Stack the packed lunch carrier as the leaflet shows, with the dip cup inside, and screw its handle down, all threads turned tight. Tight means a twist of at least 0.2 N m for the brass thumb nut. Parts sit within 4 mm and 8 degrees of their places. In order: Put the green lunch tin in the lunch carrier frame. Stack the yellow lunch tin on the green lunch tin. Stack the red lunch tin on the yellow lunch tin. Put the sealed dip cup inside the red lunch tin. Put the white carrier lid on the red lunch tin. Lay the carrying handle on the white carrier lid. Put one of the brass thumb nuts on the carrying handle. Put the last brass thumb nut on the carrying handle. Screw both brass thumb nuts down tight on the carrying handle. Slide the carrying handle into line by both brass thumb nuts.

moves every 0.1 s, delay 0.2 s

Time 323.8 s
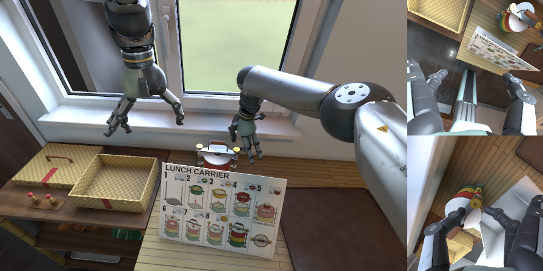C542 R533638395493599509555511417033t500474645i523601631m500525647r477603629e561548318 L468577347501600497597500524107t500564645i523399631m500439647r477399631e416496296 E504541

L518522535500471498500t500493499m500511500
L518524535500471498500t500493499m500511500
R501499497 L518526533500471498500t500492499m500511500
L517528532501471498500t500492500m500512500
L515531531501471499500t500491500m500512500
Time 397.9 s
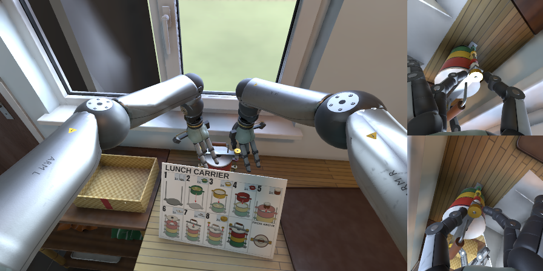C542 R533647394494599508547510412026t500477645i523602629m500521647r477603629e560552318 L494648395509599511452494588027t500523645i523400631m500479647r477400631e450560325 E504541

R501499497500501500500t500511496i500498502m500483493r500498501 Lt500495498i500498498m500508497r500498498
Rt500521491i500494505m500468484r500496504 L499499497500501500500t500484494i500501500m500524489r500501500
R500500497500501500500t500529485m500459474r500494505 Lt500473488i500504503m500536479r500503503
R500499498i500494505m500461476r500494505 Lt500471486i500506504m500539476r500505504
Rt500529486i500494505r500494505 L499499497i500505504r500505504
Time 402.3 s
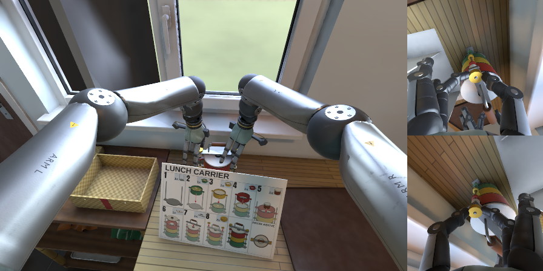C542 R533647394493599508441503419019t500481644i523585643m500518646r477587641e559559318 L494648395509599510544487589019t500521644i523418644m500483645r477422645e450555325 E504541

L500498497502513501500
hold
hold
R501498496500499500500t500521491i500501500m500468484 Lt500478490i500501500m500530485
Rt500507497m500488496 L499498498501499500500t500492497m500511496
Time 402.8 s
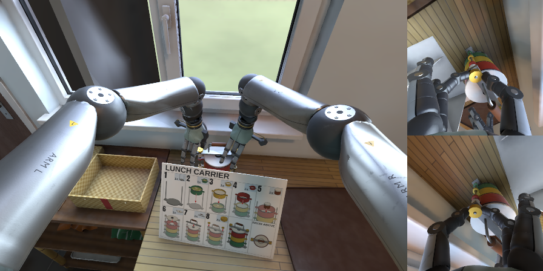C542 R533647394493599508441503419019t500481644i523585643m500518646r477587641e559559318 L494648395510599510558486580020t500521645i523418644m500483646r477422645e450554325 E504541

Rt500499500i500499500m500499500 Lt500501500i500499500m500500501
Ri500499500m500500499 Li500499500m500499500
Rt500499500m500500499
R500499496501497499500i500502499 L500499498501498499500t500500499m500499499
R500498496502481498500t500498500i500502499m500502500 L500498498499481497500t500502500m500498500
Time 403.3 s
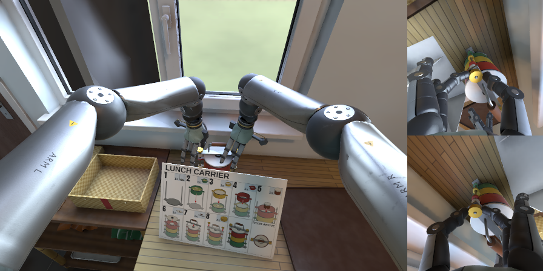C542 R533647394493599508442502419023t500479644i523582644m500520647r477587641e559559318 L494648395509599510557486581024t500523645i523418644m500482646r477422645e450554325 E504541

R500497497502463497500t500497500m500503500 L500497498496462496500t500503500m500498500
R500497497503453496500t500497500i500504498m500503500 L500498497495453495500m500498500
R500498497503452496500m500501500 L500499497495452494500t500501500
R501498497503452496500t500499500i500508495m500501500r500506496 L498499498495451494500i500492495m500498500r500491495
R500499497503456496500i500514490m500501500r500508494 L499500497495455495500i500486491r500483491
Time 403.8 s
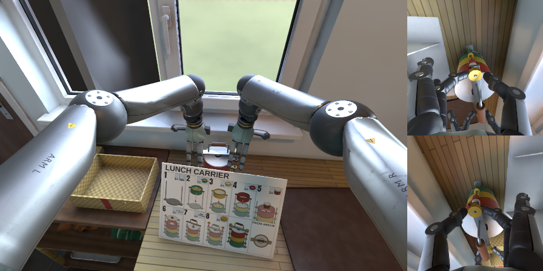C542 R533646394494599508486507401029t500476645i523583644m500522646r477587641e560556318 L495647395510599511514488598029t500525645i523418644m500479646r477422645e449557325 E504541

R501499498502473498500i500512492 L500500497497472497500i500485490r500483491
R501499498500490499500r500507495 L500499497i500489492r500487491
Rr500509493 Li500492494m500499500r500492493
Ri500508493r500508494 Li500495495r500493494
Ri500506495 Lr500492493
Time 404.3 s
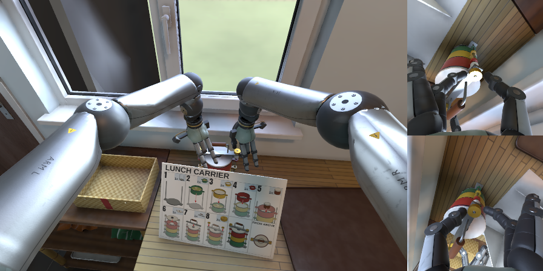C542 R533646394494599508546510412031t500475645i523595636m500524646r477595636e561552318 L494647395510599511453495588031t500525645i523403634m500477646r477404635e450560325 E504541

Ri500506495 Li500497497
Rr500502498 Li500498498r500497497
Lr500497498
hold
R500499497 Lr500498498
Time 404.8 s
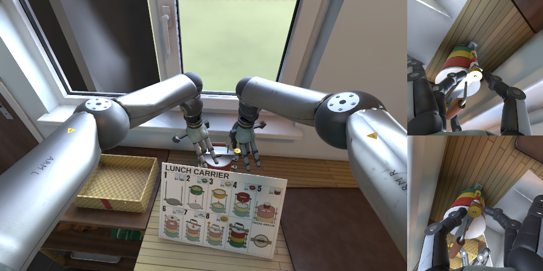C542 R533646394494600508545510411031t500475645i523602629m500524646r477601631e560552318 L494647395510599511454495588031t500525645i523402633m500476646r477399631e450560325 E504541

R500500497t500503500m500497500 L499500497500499500500t500497500i500495495m500502500
R499502496501498500500t500504500m500495500 L500501497500498500500t500495500m500504500
R499503496 L500501497
Rt500499500m500495500 L500500497t500495500m500504500
Rm500495500 Lt500501500m500504500
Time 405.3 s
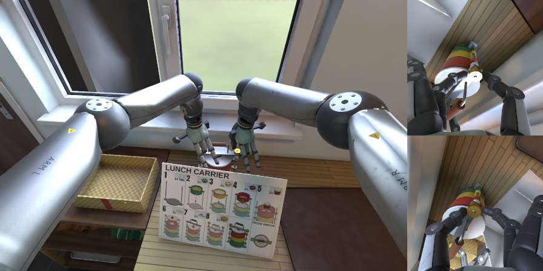C542 R533647393494599509547510412026t500477645i523603629m500521646r477601631e561552318 L495648395510599511452495588026t500523645i523402633m500479646r477397629e450561325 E504541

R500499497500501500500m500498500 Lt500501500m500501500
Rt500512496i500499501m500486494r500501499 Lt500489496i500497497m500514495r500503502
Rt500523491i500496504m500471485r500498502 L499500497500501500500t500477491i500499500m500529486r500506505
R500499498500501500500t500530486i500493506m500461476r500495504 Lt500470485i500503502m500538477r500506505
Ri500493506m500462477r500493505 Li500505504m500537478r500506505
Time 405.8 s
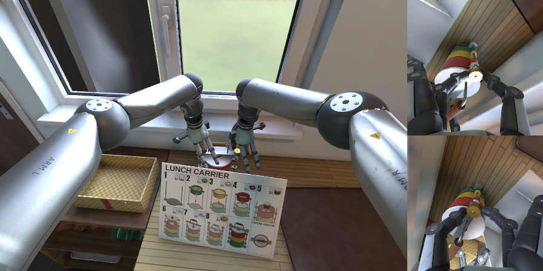C542 R533647393494599509546510412022t500477644i523602630m500516646r477600632e561552318 L494648395510599511452495588021t500521645i523403634m500482646r477399630e450561325 E504541

Rt500528487i500493505r500493505 Li500506505m500538478r500506505
Ri500493505r500493505 Lt500472486i500507505r500507505
Rr500493504 Li500505503r500507504
R501499497500506501500i500493504r500493504 L500498497501506501500i500503502r500507504
R500499497499517502500i500494504r500494503 L499498497502518502500i500504502r500507504e505495499
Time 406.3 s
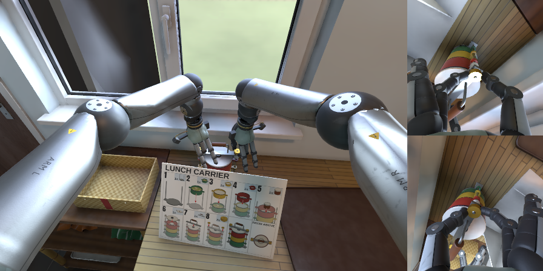C542 R533647393494599508545510411019t500479644i523592638m500516645r477591639e561553317 L494648395510599511453495588019t500520644i523410639m500483645r477408638e450561325 E504541

R501499497499519502500i500494503r500494503 L499499496502519502500i500505503r500507504
R500499497500511501500i500495503r500494503 L499499496502510501500i500504502r500507504
Ri500497501r500494503 L500498497501503501500i500504502r500507503
Ri500497502
Li500503501
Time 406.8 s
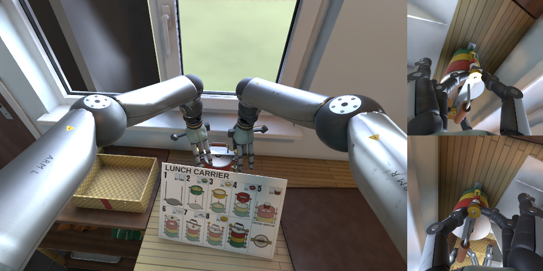C542 R533647393494599508526509404019t500479644i523583643m500516645r477581644e561554318 L494648395510599511472492596019t500520644i523416642m500483645r477419643e449559325 E504541

Ri500497501
Ri500499500 Li500503501
Li500503501
Ri500498500
R500499498
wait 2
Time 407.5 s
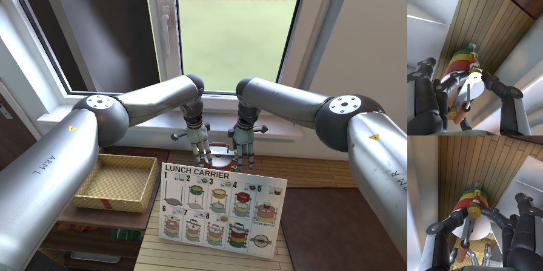C542 R533647393494599508526509404019t500479644i523579644m500516645r477578645e561554318 L494648395509599511472492596019t500520644i523422645m500483645r477423645e450559325 E504541

R500499498500511501500 L500499496501511501500
R500499498499520502500 L500499496502520502500
R500499498499516502500 L500498497502516502500
hold
L500499496501502500500
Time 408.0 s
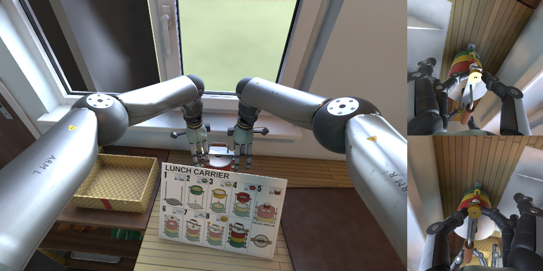C542 R533647393494600508512509401019t500479644i523578645m500516646r477578645e560555318 L494648395509599511486491599019t500520644i523422645m500483645r477423645e450558325 E504541

hold
L502498497
hold
R500499498501502500500
R500499498500511501500
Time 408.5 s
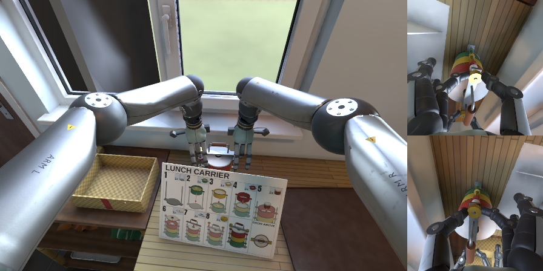C542 R533647393494600508507508401019t500479644i523578645m500516646r477578645e560556318 L494648395509599511491490599019t500520644i523422645m500483645r477423645e449558325 E504541

R500499497499519502500
R500499497500515501500
hold
hold
hold
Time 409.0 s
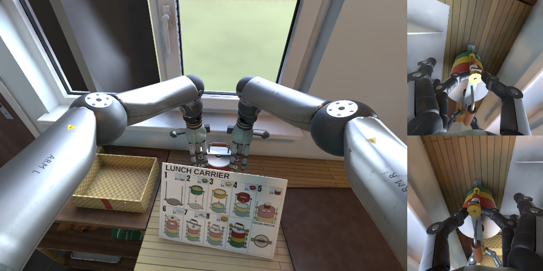C542 R532647393494599508489507401019t500480644i523578645m500516645r477578645e560557318 L494648395509599511492490599019t500520644i523422645m500483645r477423645e450558325 E504541

R502500497499519502500
R502500497498535503500
R503500497498527502500
R504500496 Lt500474488i500501501m500533482
Lt500473487m500534481
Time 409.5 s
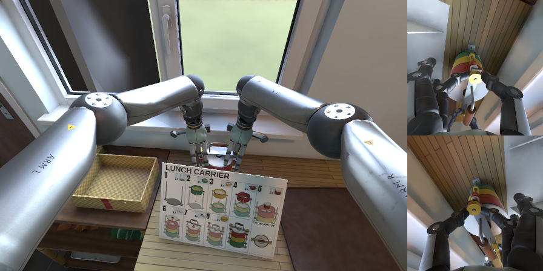C542 R532647393493599508459504409017t500481644i523578645m500516646r477578645e559558318 L494648395510599511492490599018t500520644i523422645m500484645r477423645e450558325 E504541

Lt500472486m500536479
hold
hold
Rt500513495m500479490 L500499497500499500500t500485494m500519492
R502500498501500500500t500501500m500499500 L500499497500498500500t500499500m500500501
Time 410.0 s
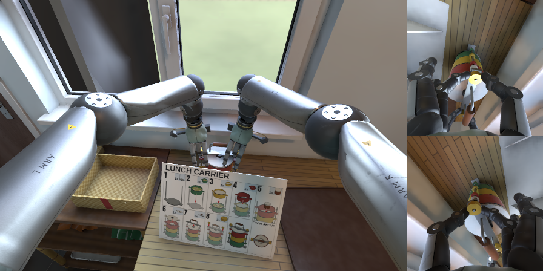C542 R532647393493600507456503410017t500481644i523578645m500516646r477578645e558559318 L494648395510599511492490599018t500520644i523423646m500484645r477423645e450557325 E504541

Rt500499500m500501500 Lt500501500m500499500
R502500497501502500500
Rt500499500m500501500 L500499496500501500500t500499499m500499499
R503500496501498499500t500499500i500502499m500501500r500502499 L500499496500497500500t500500499i500498499m500498500r500498499
R502498496502483498500t500496500i500503499m500504500r500503499 L501498497498479498500t500501499m500497500
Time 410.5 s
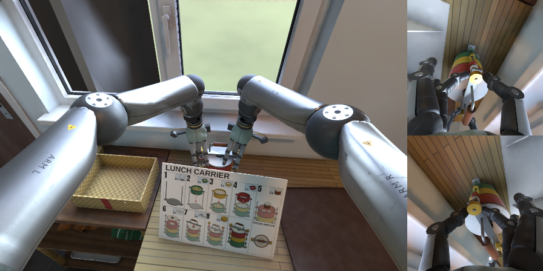C542 R532647393493599508456504411021t500479644i523578645m500518646r477578645e559559318 L494648395509599511490490599023t500523645i523423646m500483645r477423645e450558325 E504541

R501496496502468497500m500504500 L500497497496463495500t500501499
R501497497502461497500r500502499 L499497497497472497500
R500498497503459497500t500500499m500501500 L498498497499489499500
R500498497503459496500t500501500i500507496m500501500r500507496 L500499498i500492496m500498500r500492496
R501499497502462496500i500510495r500510494 Lt500500501i500489494m500498501r500490495
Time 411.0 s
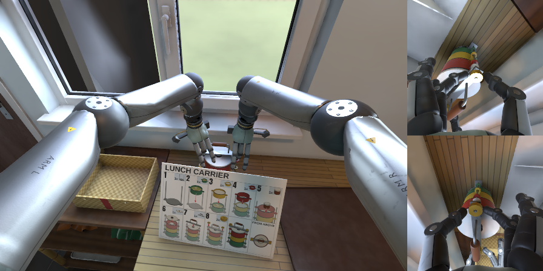C542 R533647393494599508494507400029t500476644i523581644m500522646r477581644e560556318 L494647395509599510455495589027t500525644i523421645m500480645r477421644e450559325 E504541

R500499498502476498500t500499501i500513493r500513492 Li500486492m500498501r500485491
Ri500511493r500512492 Lt500501501i500487491m500498501r500486491
R500499498500499500500i500507495 Li500488491r500488491
Ri500504497r500504497 Li500491493
Lm500499500r500495496
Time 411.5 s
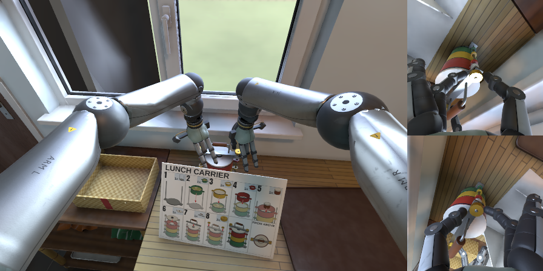C542 R533646393494599509545510411031t500475644i523595636m500524646r477596635e561553318 L495647395510599511454495589030t500525645i523405636m500477646r477404635e450560325 E504541

Ri500504497 Li500497498
Ri500503497
hold
R501500497t500501500i500504496m500501500r500505496 Lt500498500i500499499m500501500
R502500496500499500500t500504500m500501500 L500501498500498500500t500495500m500504500
R503501495500498500500 L502502499
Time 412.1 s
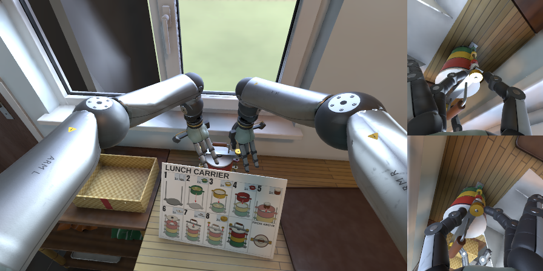C542 R533646393494599508545510411031t500475645i523597634m500524646r477598633e561553318 L495647395510599511454495589031t500525645i523399631m500476646r477398629e450560325 E504541

R503500496t500504500 Lt500495500m500504500
Rt500504500i500505495 Lt500501500m500504500
R501499497500501500500t500503499i500505496m500495499 L500499497t500501500m500501500
Rt500511496i500503498m500481494r500498502 Lt500489496i500500499m500515495r500502502
Rt500521491i500499501m500467486r500495504 L499499497500501500500t500477491i500502502m500529486r500506505
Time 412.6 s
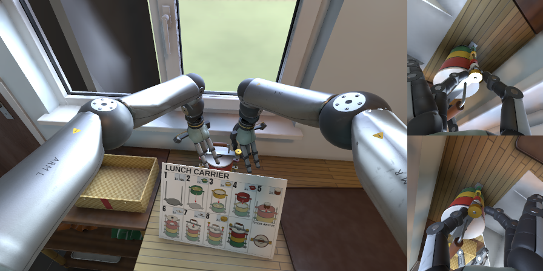C542 R534647393494599508547510412029t500478645i523597634m500525647r477602629e562553318 L495648396509599511452495588024t500522645i523399631m500480646r477398629e452560325 E504541

R501499497500501500500t500527487i500495504m500463480r500493506 Lt500470485i500505504m500539476
Rt500527487i500493505m500465481r500494505 Li500506505m500538477r500506505
Rt500529486i500493505m500464480r500494505 Lt500471486i500507505m500539477r500506505
Ri500493505r500493505 Lt500472486i500506504r500507505
Ri500493504 L501498497i500505503r500507505
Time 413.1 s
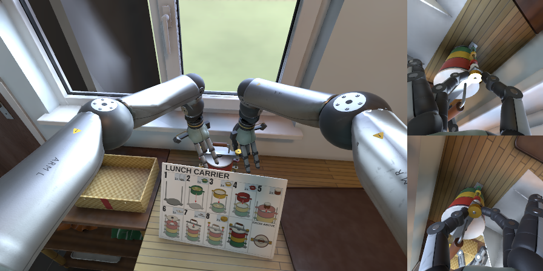C542 R534647392494600508546510412020t500480644i523595635m500517645r477597634e563553317 L495648395509599510453495588019t500520644i523404635m500483645r477403634e452560325 E504541

Ri500493504r500496503 Li500505503
Rr500496502 Li500506503r500505503
Ri500494503 Li500506503
Li500505503
Ri500495502r500496502 Li500505503r500503502
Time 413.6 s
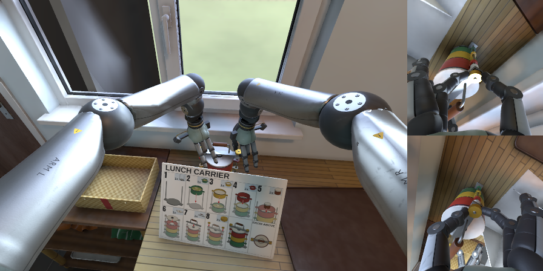C542 R534647392494600508546510412019t500480644i523585642m500518645r477589640e563553317 L495648396509599510453495588019t500519644i523413641m500483645r477412640e452560325 E504541

R501498497i500496502r500495503
hold
Rr500496502 Li500501500r500500499
hold
Lr500500499
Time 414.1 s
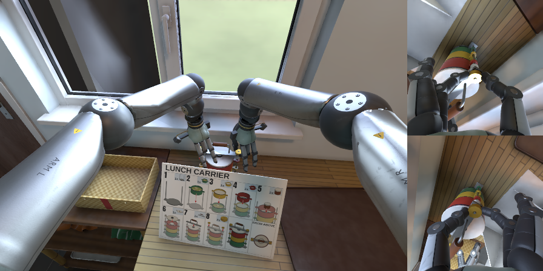C542 R534647392494600508546510412019t500480644i523579645m500518645r477583643e563552317 L495648396509599510453495588019t500519644i523420645m500483645r477416643e452560325 E504541

R501498497500506501500 L500498496501507501500i500502500r500504502
R501499497500518502500r500499500 L500498496502518502500r500506503
R501499497500520502500 L500498496503519502500
R501498497500511501500m500463479r500498501 L501498496502511501500
Rt500523489i500499500m500467482 Lt500474487m500531482
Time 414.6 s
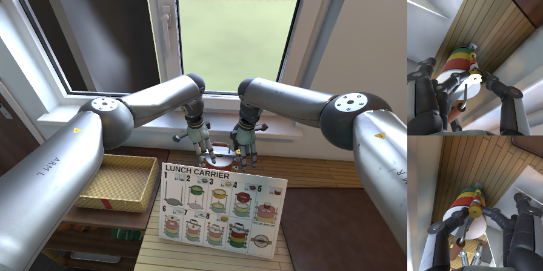C542 R534647392494600508539510409020t500481644i523578645m500518645r477580645e564553317 L495648396509599510460494591019t500520644i523422645m500483645r477418643e452560325 E504541

Rt500518491m500479488 Lt500479490m500522487
Rt500520490m500477487r500499500 Lt500507504i500475484m500488508r500476484
Lt500504504m500492507
Rt500494504i500526484m500509507r500525484 Lt500501503m500494506r500480486
R500499497t500497503m500506506 Li500492494m500500502
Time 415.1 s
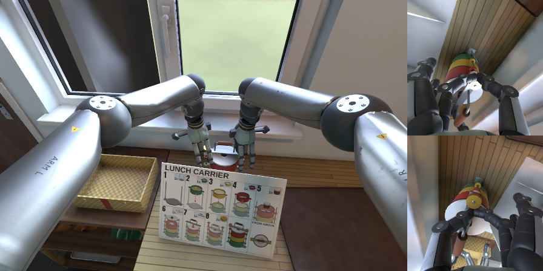C542 R534647392494599509526510404000t500492641i523577645m500503640r477578645e563554318 L495648396510599511473492596000t500510642i523418643m500498641r477418643e451559325 E504541

Rt500499503m500505505 Lt500496501m500504501
Rt500501502m500499502 Lt500495500m500505500
R500499498t500501501m500499501 Lt500497500m500501500
Rt500494500m500506500 Lt500504500m500494500
R500499497500499500500t500488500m500510500 L499499498500499500500t500508500m500490500
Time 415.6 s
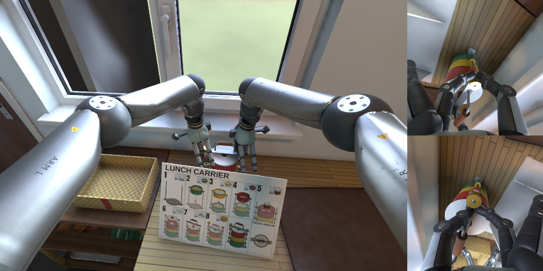C542 R534647392494599509526510404002t500489644i523601630m500509646r477601631e564554318 L495648396510599511473492596000t500511645i523398629m500493647r477398629e451559325 E504541

R500499497t500487500m500513500 Lt500511500m500488500
Rt500487500m500513500 L500499497t500512500m500488500
R500499498t500490500 Lt500512500m500489500
Rt500494500
R500494497 L499494497
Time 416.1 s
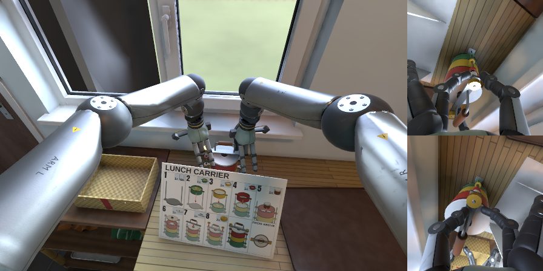C542 R534647392494599509526510404024t500478645i523602629m500520647r477602630e564554318 L495648396509599511472492596019t500519645i523398629m500482647r477398629e451559325 E504541

R500487497500501500500t500499500 L499486497500501500500
R500481498 L499481497
R500481497 L499481497
R500486497 L498487497
R500494498 L499494497
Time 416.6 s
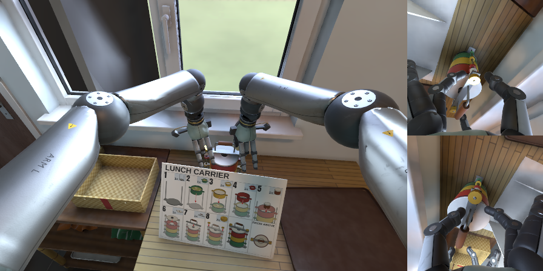C542 R534642392494599509526510404035t500473645i523602629m500525647r477602630e564551317 L495643396510599511473492596034t500527645i523398629m500475647r477398629e451556325 E504541

hold
hold
L499499498
hold
hold
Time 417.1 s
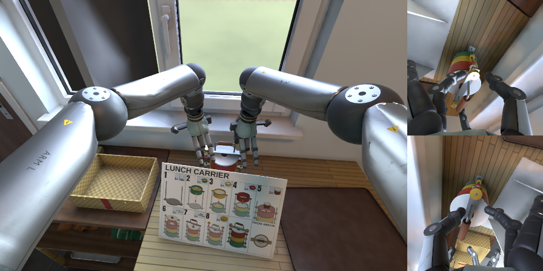C542 R534639392494599509526510404035t500473645i523602629m500525647r477602630e564549317 L495640396510599511473492596034t500527645i523398629m500475647r477398629e450554325 E504541

hold
R500499497500499500500 L499499497500499500500
hold
hold
hold
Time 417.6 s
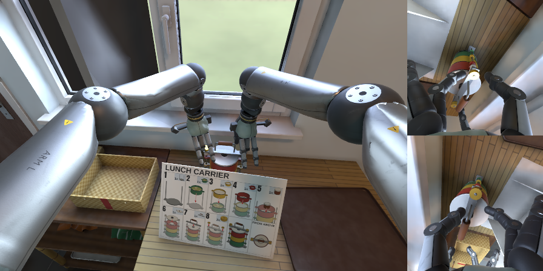C542 R534639392494599508526510404035t500473645i523602629m500525647r477602630e564549317 L495640396509599511472492596034t500527645i523398629m500475647r477398629e450554325 E504541

hold
hold
R500500498
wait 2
R501499498 L500500498
R506499499501501500500 L506499499500501500500
R512499500501502500500 L511499501500502500500
R515498500 L514500501
